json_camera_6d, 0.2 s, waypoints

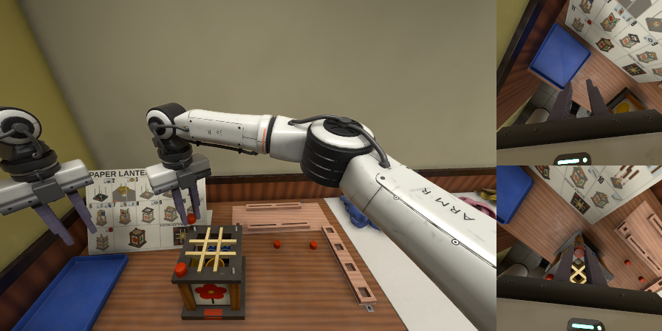R -154 137 480, 0 86 50, 80 -31 52, 23. L -396 159 423, 0 87 50, 66 -38 66, 32. Base. Camera 1375, 0 -87 -50
{"right": {"position": [-0.154, 0.137, 0.480], "rotation": [-0.606, -0.398, 0.689, 0.795, -0.306, 0.523], "gripper": 0.023}, "left": {"position": [-0.396, 0.159, 0.423], "rotation": [-0.755, -0.323, 0.570, 0.656, -0.375, 0.655], "gripper": 0.032}, "base": [0.000, 0.000, 0.000]}

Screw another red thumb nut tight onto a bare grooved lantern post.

{"right": {"position": [-0.147, 0.145, 0.476], "rotation": [-0.605, -0.398, 0.689, 0.796, -0.305, 0.523], "gripper": 0.021}, "left": {"position": [-0.396, 0.159, 0.423], "rotation": [-0.755, -0.323, 0.570, 0.656, -0.375, 0.655], "gripper": 0.032}, "base": [0.000, 0.000, 0.000]}
